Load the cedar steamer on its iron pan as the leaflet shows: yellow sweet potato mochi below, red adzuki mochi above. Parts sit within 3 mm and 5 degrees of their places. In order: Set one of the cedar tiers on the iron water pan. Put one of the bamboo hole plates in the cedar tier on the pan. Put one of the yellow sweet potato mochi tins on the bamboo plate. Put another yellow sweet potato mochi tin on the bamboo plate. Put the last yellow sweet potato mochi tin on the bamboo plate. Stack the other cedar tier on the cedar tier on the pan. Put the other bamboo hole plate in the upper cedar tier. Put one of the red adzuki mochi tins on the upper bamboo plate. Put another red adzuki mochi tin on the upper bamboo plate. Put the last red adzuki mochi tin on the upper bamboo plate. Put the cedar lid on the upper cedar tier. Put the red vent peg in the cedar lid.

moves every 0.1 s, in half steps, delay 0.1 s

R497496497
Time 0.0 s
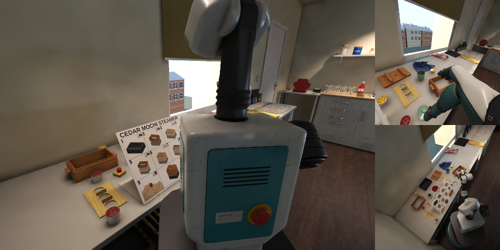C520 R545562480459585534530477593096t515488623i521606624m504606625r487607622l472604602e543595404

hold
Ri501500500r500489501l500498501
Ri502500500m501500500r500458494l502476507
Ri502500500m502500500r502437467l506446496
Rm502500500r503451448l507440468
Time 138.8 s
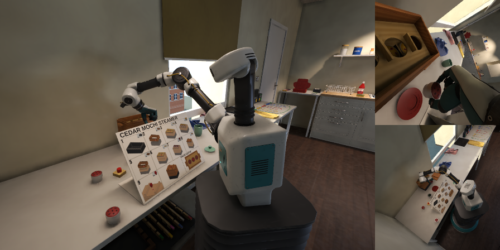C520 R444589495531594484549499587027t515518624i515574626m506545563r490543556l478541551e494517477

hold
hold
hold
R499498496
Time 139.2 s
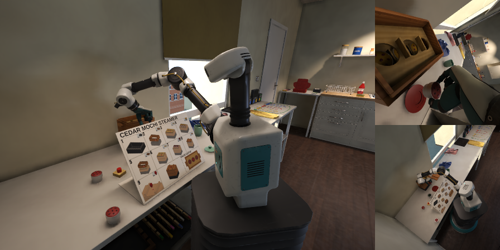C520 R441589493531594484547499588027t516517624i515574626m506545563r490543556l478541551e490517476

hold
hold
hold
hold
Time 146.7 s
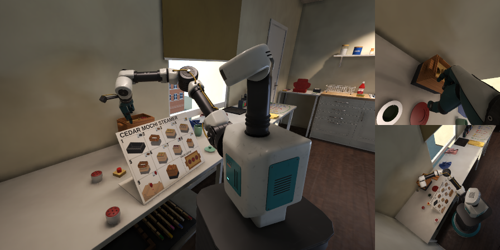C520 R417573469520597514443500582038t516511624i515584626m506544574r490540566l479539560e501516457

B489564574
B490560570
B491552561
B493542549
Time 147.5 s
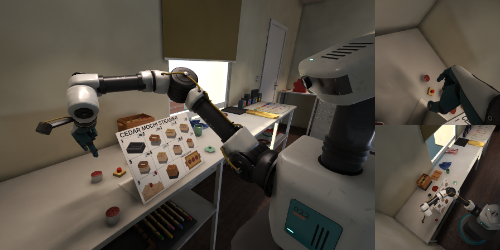C520 R413573384514597520420500560038t516511624i515584626m506544574r490540566l479539560e494517400

hold
hold
hold
hold
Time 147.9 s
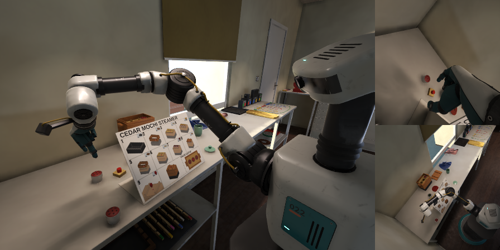C520 R411574386515597519420500560038t516511624i515584626m506544574r490540566l479539560e494517400

hold
hold
hold
hold
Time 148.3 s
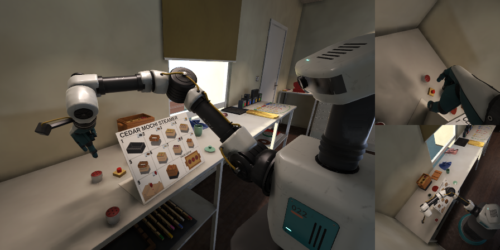C520 R412574385515597519420500560038t516511624i515584626m506544574r490540566l479539560e494516400

hold
R511504493497506505500
R517514487496512509500
R528526480491520515500
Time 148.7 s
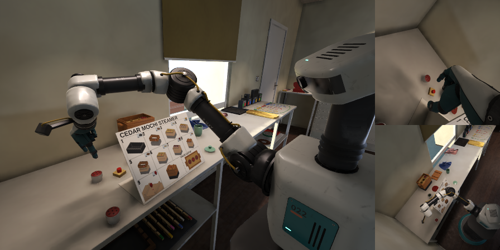C520 R412574385513597518421499562038t516511624i515584626m506544574r490540566l479539560e495516400

R533532475490526517500
R538536471489530520500
R539538469489530520500
R541540468489532520500
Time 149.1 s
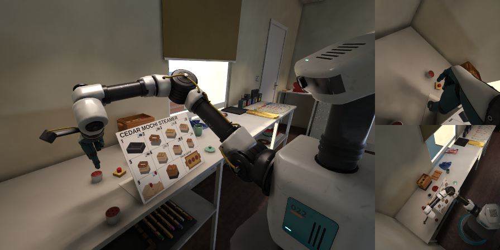C520 R418581380505599511433495574038t516511624i515584626m506544574r490540566l479539560e495518403

R539542469487532522500
R537540470487532522500
R539542469487532522500
R539540469489532521500
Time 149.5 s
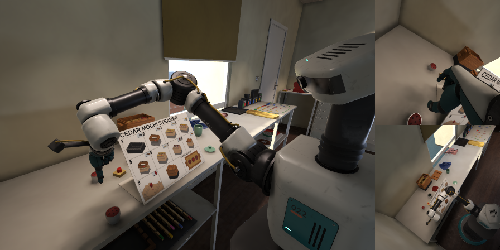C520 R424590374492600503450494587038t516511624i515584626m506544574r490540566l479539560e495519404

R539540467487532522500
R539540467487532520500
R539540467487532520500
R539542469489532520500
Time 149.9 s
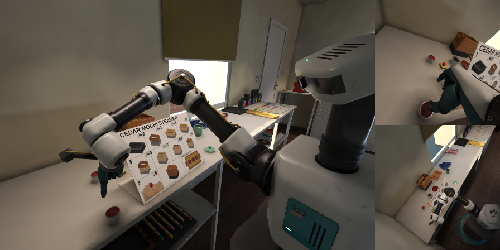C520 R431598368478598498470495595038t516511624i515584626m506544574r490540566l479539560e493518400

R536544470489530520500
R527548478491522515500
R519548485494514510500
R511532493
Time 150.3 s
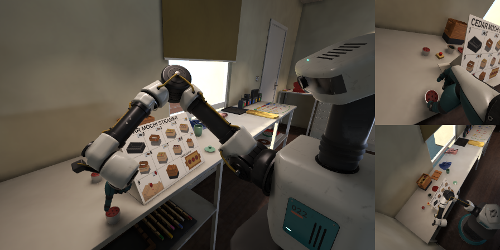C520 R436607363467594497487499599038t516511624i515584626m506544574r490540566l479539560e490515391

hold
hold
hold
hold
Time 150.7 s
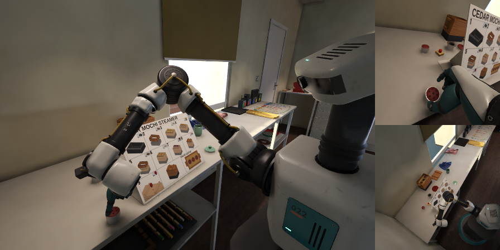C520 R436610362466594497489499599038t516511624i515584626m506544574r490540566l479539560e488515388

hold
R501498498
R501498498
hold
R501496498
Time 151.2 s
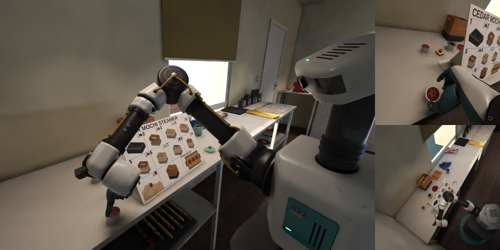C520 R436611362466594497489499599038t516511624i515584626m506544574r490540566l479539560e488515387

hold
R502496499
R502498499t500496500i500503500
R502512501498500501500
R504526501
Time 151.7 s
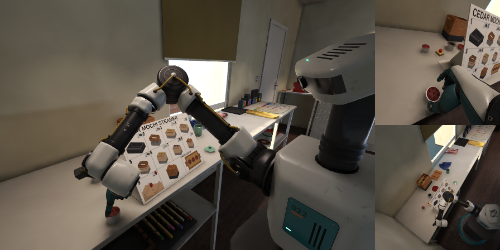C520 R436611362466594497489499599041t516509624i515585626m506544574r490540566l479539560e487515387

R504536501
R504534499
R502528499
R504520499
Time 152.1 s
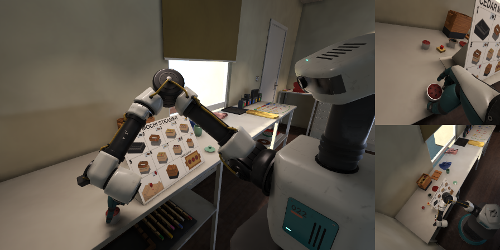C520 R436617362466594496489500599043t515507624i515586626m506544574r490540566l479539560e485517385

R502510499
hold
hold
R504496499
hold
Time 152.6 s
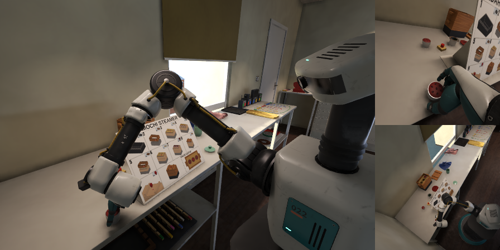C520 R436620362466594496489500599043t515507624i515586626m506544574r490540566l479539560e483518384

Rt500506500i500497500
hold
Ri500497500
Rt500504500i500496500
hold
Rt500503500i500496500
Rt500503500i500495500
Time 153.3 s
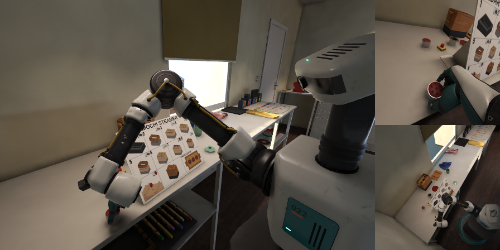C520 R436620362466594496489500599033t515514624i515581626m506544574r490540566l479539560e483518384

Rt500503500i500495500
Rt500504500i500494500
Rt500504500i500497500
Rt500502500i500496499
Rt500506499i500492498m500500499r500500499l500500499
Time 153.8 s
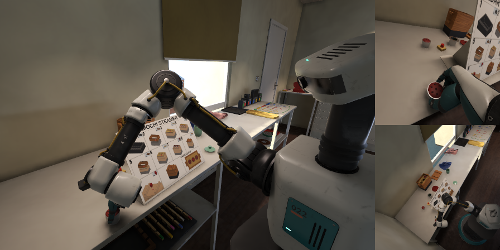C520 R436620362466594496489500599028t515517624i515576626m506544574r490540566l479539560e483518384

Rt500511498i501488497m500500497r500500497l500500497
Rt501512498i502488498
Rt501513498i502488498m500500497r500500497l501500497
Rm500500497r500500497l501501497
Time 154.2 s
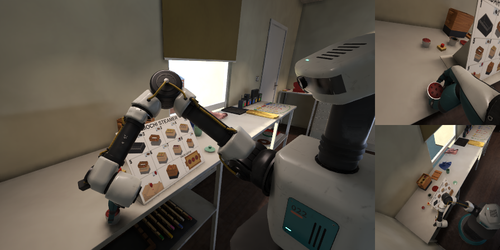C520 R436620362466594496489500599026t515518624i515574625m506544571r490540563l479539557e483518384

R502486499m500500497
R498466501500498500500m500500497r500500497l500500498
R485444506500492500500m500500497l500500498
R464428513500484500500m500500497r500501497
